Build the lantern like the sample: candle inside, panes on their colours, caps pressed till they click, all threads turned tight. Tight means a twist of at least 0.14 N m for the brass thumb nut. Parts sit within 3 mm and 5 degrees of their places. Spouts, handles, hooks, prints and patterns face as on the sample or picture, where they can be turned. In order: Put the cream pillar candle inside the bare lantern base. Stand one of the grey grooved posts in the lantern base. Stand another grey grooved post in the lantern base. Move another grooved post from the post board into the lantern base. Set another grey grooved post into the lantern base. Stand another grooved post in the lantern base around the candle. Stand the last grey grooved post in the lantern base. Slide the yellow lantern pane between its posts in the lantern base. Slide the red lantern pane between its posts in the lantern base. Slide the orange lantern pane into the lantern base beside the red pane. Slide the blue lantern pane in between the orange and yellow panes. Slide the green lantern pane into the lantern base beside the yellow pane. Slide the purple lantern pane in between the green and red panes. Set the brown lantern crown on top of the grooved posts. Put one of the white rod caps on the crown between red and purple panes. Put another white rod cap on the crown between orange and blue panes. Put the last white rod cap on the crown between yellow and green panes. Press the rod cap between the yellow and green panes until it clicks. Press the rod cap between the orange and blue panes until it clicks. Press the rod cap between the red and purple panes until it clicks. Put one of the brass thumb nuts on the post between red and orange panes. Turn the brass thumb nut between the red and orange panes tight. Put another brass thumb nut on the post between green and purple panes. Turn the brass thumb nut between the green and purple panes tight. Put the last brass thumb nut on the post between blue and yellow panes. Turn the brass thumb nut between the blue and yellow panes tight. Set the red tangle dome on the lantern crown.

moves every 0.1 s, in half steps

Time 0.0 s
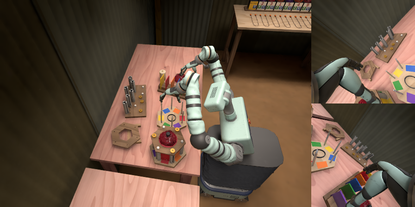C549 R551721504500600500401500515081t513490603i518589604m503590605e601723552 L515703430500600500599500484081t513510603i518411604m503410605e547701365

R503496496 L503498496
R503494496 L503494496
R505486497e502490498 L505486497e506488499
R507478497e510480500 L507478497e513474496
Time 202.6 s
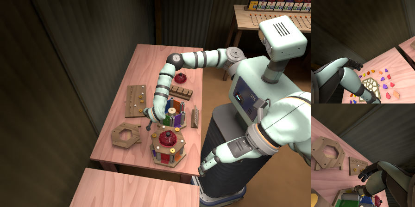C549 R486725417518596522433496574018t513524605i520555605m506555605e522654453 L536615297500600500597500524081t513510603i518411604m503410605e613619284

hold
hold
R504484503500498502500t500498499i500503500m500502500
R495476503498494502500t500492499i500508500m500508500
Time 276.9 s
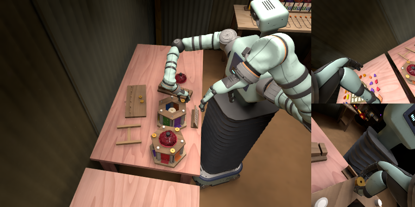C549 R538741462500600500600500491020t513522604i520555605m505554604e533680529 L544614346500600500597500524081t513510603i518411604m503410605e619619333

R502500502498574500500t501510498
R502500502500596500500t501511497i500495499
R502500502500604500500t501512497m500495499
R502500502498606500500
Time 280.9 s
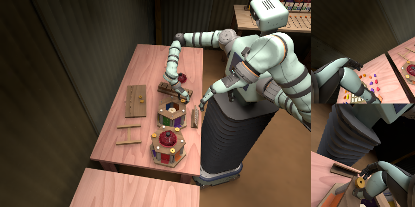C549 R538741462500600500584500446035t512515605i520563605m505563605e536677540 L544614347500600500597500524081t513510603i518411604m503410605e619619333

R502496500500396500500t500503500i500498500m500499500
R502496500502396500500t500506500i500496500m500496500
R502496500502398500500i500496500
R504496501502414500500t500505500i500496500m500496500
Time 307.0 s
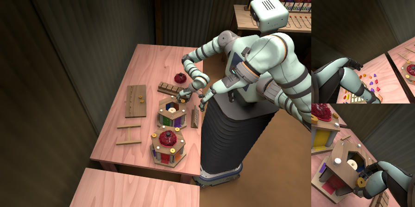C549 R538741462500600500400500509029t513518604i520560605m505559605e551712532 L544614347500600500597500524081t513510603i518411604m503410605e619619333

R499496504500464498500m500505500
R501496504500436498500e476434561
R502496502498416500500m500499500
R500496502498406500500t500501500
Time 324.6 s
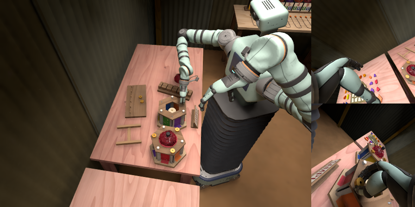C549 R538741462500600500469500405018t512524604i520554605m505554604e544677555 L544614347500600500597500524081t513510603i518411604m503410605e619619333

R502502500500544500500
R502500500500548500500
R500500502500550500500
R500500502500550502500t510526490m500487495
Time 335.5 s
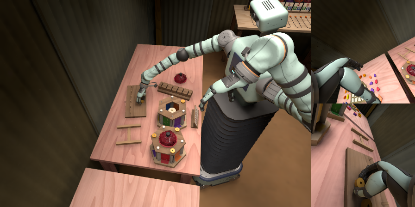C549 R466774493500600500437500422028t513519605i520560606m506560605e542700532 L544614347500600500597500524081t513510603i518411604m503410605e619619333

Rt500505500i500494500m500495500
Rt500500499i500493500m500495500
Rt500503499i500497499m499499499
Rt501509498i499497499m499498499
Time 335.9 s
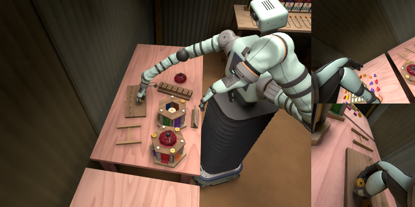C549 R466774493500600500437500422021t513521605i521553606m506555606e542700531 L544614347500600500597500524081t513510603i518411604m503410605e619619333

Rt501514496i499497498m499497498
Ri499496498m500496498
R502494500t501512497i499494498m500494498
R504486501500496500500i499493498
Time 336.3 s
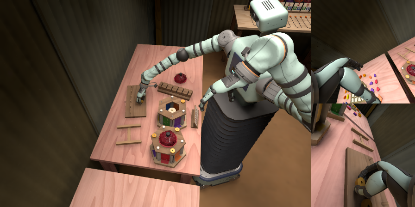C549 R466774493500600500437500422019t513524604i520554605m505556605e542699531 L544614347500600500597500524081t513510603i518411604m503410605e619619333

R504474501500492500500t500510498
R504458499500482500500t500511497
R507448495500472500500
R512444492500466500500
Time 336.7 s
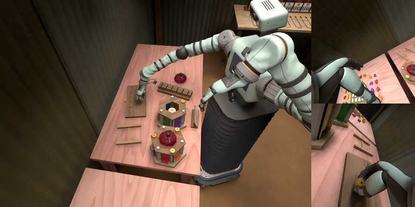C549 R466766492500600501448501414019t513523604i520554605m505556605e541696534 L544614347500600500597500524081t513510603i518411604m503410605e619619333

R515444487498464500500
R517446485500464500500e488474500
R520448481500464500500e488474498
R523452478500464500500e489480494
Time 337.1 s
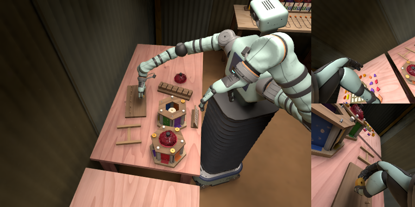C549 R469755489499600501473500404019t513523604i520554605m505556605e539691536 L544614347500600500597500524081t513510603i518411604m503410605e619619333

R525456474500464500500e489484492
R528460473500464498500
R530462469500464498500
R533464468498464500500
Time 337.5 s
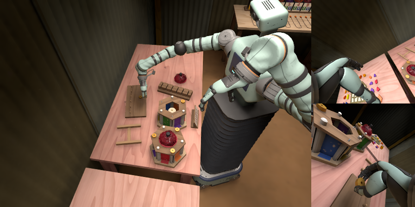C549 R475747482500600501500501400019t513523604i520554605m505556605e537688534 L544614347500600500597500524081t513510603i518411604m503410605e619619333

R535466464498464500500
R536470462500464498500
R538472460500464498500
R540474459500464500500
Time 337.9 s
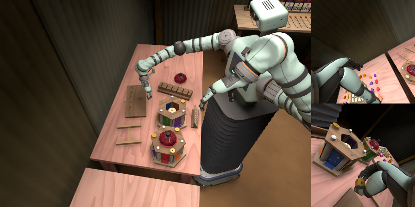C549 R482740474500600500528500404019t513523604i520554605m505556605e535686531 L544614347500600500597500524081t513510603i518411604m503410605e619619333

R541476457500464500500
R543476455500464500500
R545478454500464500500
R545480454500464498500
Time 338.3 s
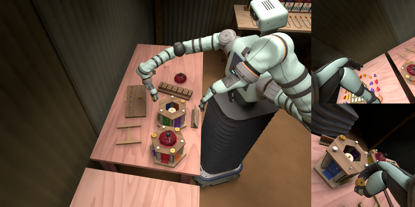C549 R491736464499600500553501415019t513523604i520554605m505556605e534685526 L544614347500600500597500524081t513510603i518411604m503410605e619619333

R545482454500464498500
R545484454500466500500
R543484453500464500500
R543484455500464498500e492488454
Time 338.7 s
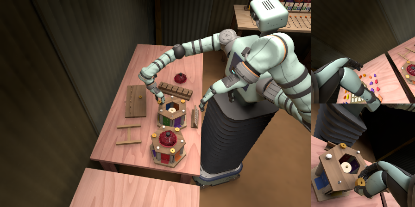C549 R500733453499600501574501433019t513523604i520554605m505556605e532684518 L544614347500600500597500524081t513510603i518411604m503410605e619619333

R543486457500464500500e494488454
R540490459500464500500e499492453
R540490459498464500500
R540494461498466500500
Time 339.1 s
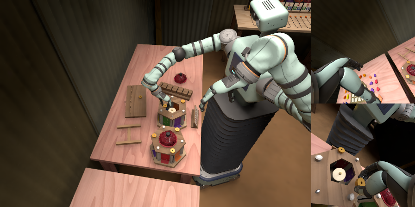C549 R509731443499600500590501456019t513523604i520554605m505556605e531682508 L544614347500600500597500524081t513510603i518411604m503410605e619619333

R537496464500466500500
R533502466500464500500
R530508469500464500500
R527516477500466500500
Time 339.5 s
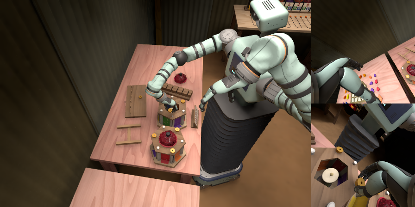C549 R515732436500600500598500478019t513523604i520554605m505556605e533682496 L544614347500600500597500524081t513510603i518411604m503410605e619619333

R519520483500470500500
R512522492500480500500
R506518501500490500500
R501508504
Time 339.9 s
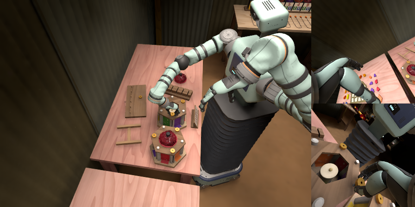C549 R519737432500600500600500497019t513523604i520554605m505556605e535684489 L544614346500600500597500524081t513510603i518411604m503410605e619619333

R501500504
hold
hold
hold
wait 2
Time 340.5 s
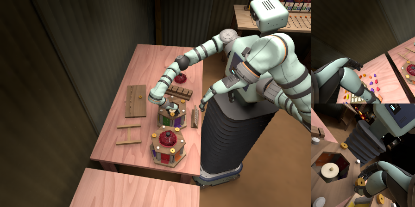C549 R519738432500600500600500498019t513523604i520554605m505556605e535684489 L544614347500600500597500524081t513510603i518411604m503410605e619619333

R501496504
hold
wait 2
R501500504
R501504506496500499500
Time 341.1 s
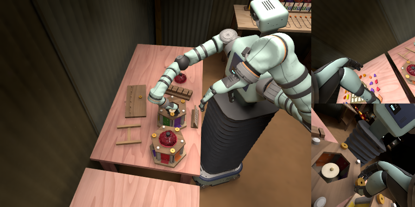C549 R518738433500600500600500498019t513523604i520554605m505556605e535684489 L544614347500600500597500524081t513510603i518411604m503410605e619619333

R503504507
R503502505
R502502502
R502502502
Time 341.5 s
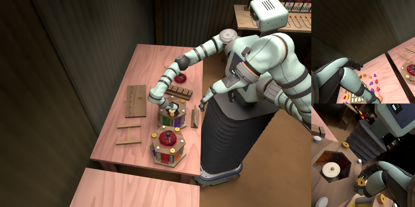C549 R518739433500600499600500497019t513523604i520554605m505556605e535685490 L544614347500600500597500524081t513510603i518411604m503410605e619619333

hold
R502500502
R501502504
hold
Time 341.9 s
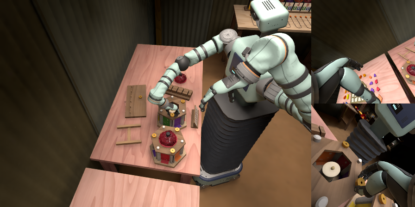C549 R519740433500600499600500498019t513523604i520554605m505556605e535685490 L544614347500600500597500524081t513510603i518411604m503410605e619619333

hold
hold
R502498502
R502502502
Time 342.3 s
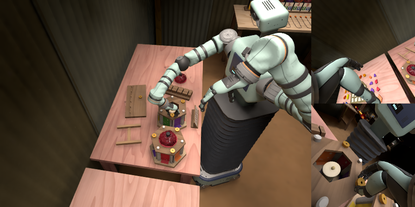C549 R518740433500600499600500498019t512524604i520554605m505556605e535686490 L544614347500600500597500524081t513510603i518411604m503410605e619619333

R501502504
R501502504500502500500
R501500504500520500500
R501498504500544500500
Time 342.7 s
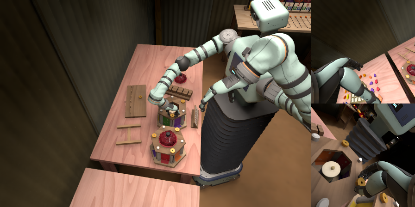C549 R519741433500600499600499491019t512524604i520554605m505556605e535687491 L544614346500600500597500524081t513510603i518411604m503410605e619619333

R501498504500570500500
R501500504498590498500m500493497
R499500504498600498500
R499498504500602498500e507518593
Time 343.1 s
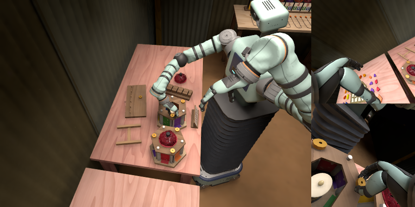C549 R519741433500600499576499435018t512524604i520554605m505557605e535692509 L544614347500600500597500524081t513510603i518411604m503410605e619619333

R499498504500602498500
R499500504498602500500
R499500504498600500500
R499498506498600498500
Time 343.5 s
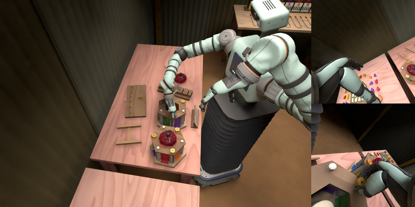C549 R519741433500600499510499401019t512524604i521554605m506557605e537693525 L545614346500600500597500524081t513510603i518411604m503410605e619619333

R499498506498600498500e514518525
R501500504500602498500
R501500504500602500500
R499498506500602500500t500509498
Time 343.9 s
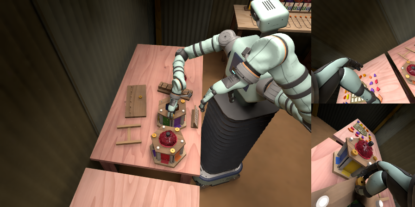C549 R519741433501600499439500420019t513525604i521554605m506557605e540698526 L544614346500600500597500524081t513510603i518411604m503410605e619619333

R501498506500602500500
R501498506500602500500
R501498504502602500500
R501498504502600500500t500507498i498494498m500494498
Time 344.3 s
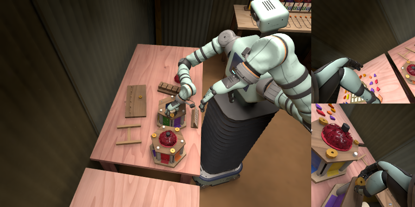C549 R518741433502600498401501484019t513524604i521554605m506556605e545709512 L544614346500600500597500524081t513510603i518411604m503410605e619619333

R503498505502584500500t500503500i499498500m500499500
R503498507502564500500t499500500i500501500m500501500
R503498507502538502500t499499500i501502500m500502500
Ri500502500m500503500
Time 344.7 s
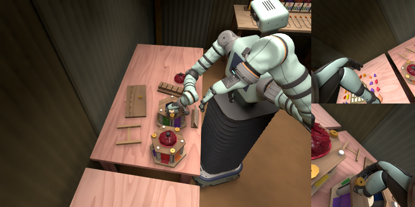C549 R518741433501600498405501532022t514522605i521556605m506557605e555718497 L544614346500600500597500524081t513510603i518411604m503410605e619619333

Rt499498499i500503500m500503500
R501498504500500500500t500494500i500507500m500506500
R502498502t499493499i499508499m500504500
R502496500500496500500t500495500i499505500
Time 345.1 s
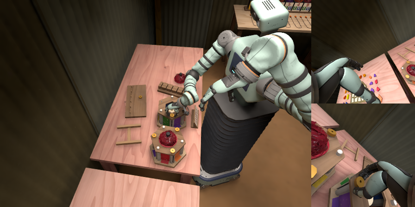C549 R518741433501600498406501533032t513518604i521562605m506562605e556718497 L544614347500600500597500524081t513510603i518411604m503410605e619619333

R500492498502486500500i499501500
R500490498504466503500
R500492502502438502500
R501496506500418500500
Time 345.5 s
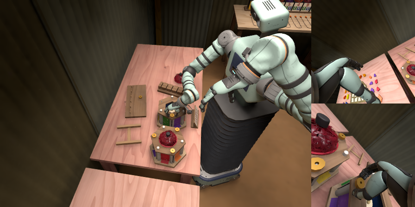C549 R518740432499600500401499514036t513515604i520563605m506563605e548712504 L544614346500600500597500524081t513510603i518411604m503410605e619619333

R501498506498406498500
R501496504498400498500
R502496502498398498500
R502496500498398498500
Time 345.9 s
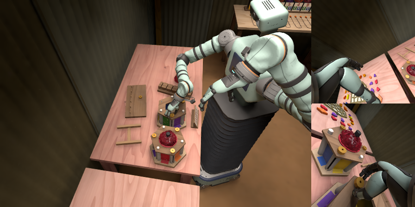C549 R518741433500600501416500446036t513515604i520563605m506563605e540701522 L544614347500600500597500524081t513510603i518411604m503410605e619619333

R502496500498400500500
R500494502498400500500
R500494502498400498500
R498494502498400498500
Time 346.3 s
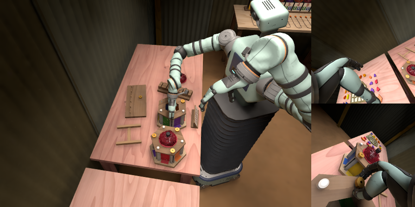C549 R518741433500600501485501401036t513515604i520563605m506563605e536691527 L544614347500600500597500524081t513510603i518411604m503410605e619619333

R500496502498400500500
R502496500498400500500e493504442
R502494500498400498500
R504496501498400498500
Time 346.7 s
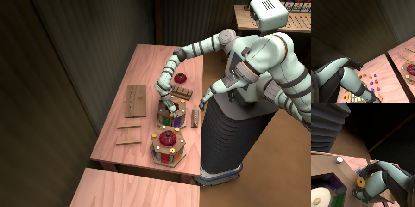C549 R518741433500600500557500418036t513515604i520563605m506563605e534690516 L544614347500600500597500524081t513510603i518411604m503410605e619619333

R502496500500400500500
R502496500500398502500t500505500i500496500m500496500
R504496501500400502500i500495500
R504496503502408500500t500505500i500495500m500495500
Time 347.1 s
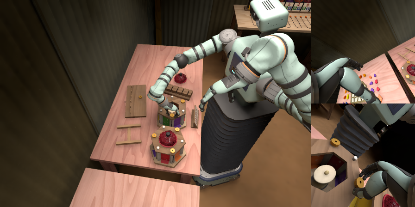C549 R518740433500600499598499479030t513518604i520560605m506560605e534686495 L544614347500600500597500524081t513510603i518411604m503410605e619619333

R502496502502426502500t500504500i500495500m500495500
R502498502502460502500t500504500i500495500m500496500
R503498505502506502500t499504500i500495500m500495500
R501496504502550502500t499504500i500500499m500495500
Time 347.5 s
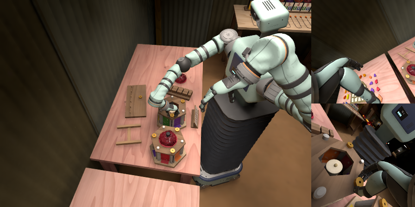C549 R518740432500600500600500508022t513521605i520556606m506555605e536684486 L544614346500600500597500524081t513510603i518411604m503410605e619619333

R501498506502584500500t500499500i500501500m500498500
R501498506500602500500t501504499i499497499
R501498504500608500500t502509498i499494499m499497498e493522611
R501498504498610500500t503512497i499493499m499495498
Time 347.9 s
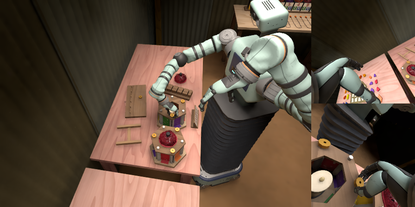C549 R518740433499600501587501450021t512522605i520556605m506555606e533688506 L544614347500600500597500524081t513510603i518411604m503410605e619619333

R501498504498612500500
R501498504498612500500m500495498
R501498504498610500500i499493498
R503498505500610500500
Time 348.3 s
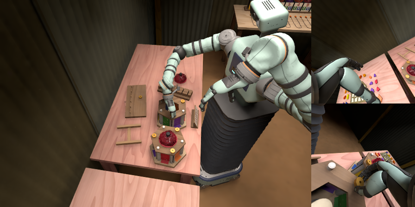C549 R518740433500600501512501401019t512523604i520555606m505555605e535689524 L544614347500600500597500524081t513510603i518411604m503410605e619619333

R504500503500610500500e510514522
R504498503498610502500
R504496503498610502500
R502498502498612502500
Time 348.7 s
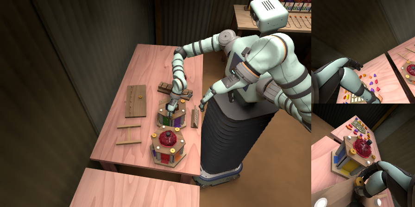C549 R518740433501600501443501418019t512523604i520555605m505555605e537694525 L544614347500600500597500524081t513510603i518411604m503410605e619619333

R502498500500612502500
R502496500500610502500
R502496500502610502500
R502496500502604502500t501506499i500496499m500498499
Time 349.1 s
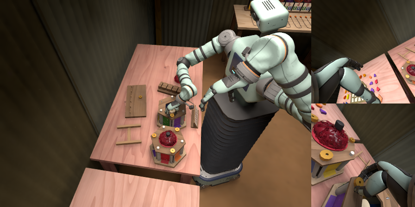C549 R518740433501600500400501497019t513523604i520555605m505554605e542705509 L544614347500600500597500524081t513510603i518411604m503410605e619619333

R502496500501588504500t500501500i500499500m500499500
R502498500501562504500t501500500i500501500m500501500
R502498500502530502500t501499500i500502500m500502500
Rt501499500i500503500m500503500
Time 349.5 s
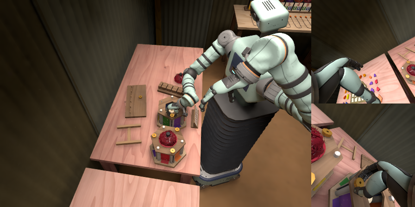C549 R518740433500600500409500542023t512520605i520556605m505555605e551713495 L544614347500600500597500524081t513510603i518411604m503410605e619619333

Rt501498500i500504500m500503500
Rt501494500i500507500m500506500
Rt501495500m500506500
R502496502498492500500t500497500
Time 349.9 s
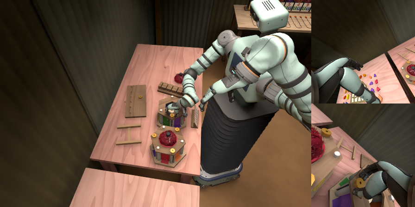C549 R518741433500600500409500542033t513516605i520562605m505561605e551714495 L544614347500600500597500524081t513510603i518411604m503410605e619619333

R501496504498478500500i500501500
R501496506500452500500
R501498504500426500500
R501498504498408500500
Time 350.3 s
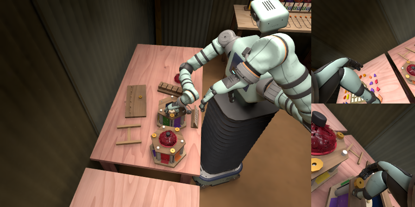C549 R518741433500600500400500509035t513515605i520563605m505563605e544707505 L544614346500600500597500524081t513510603i518411604m503410605e619619333

R501496504498398500500
R502494502500396500500
R502496502500396498500e481448570
R502496502498396498500
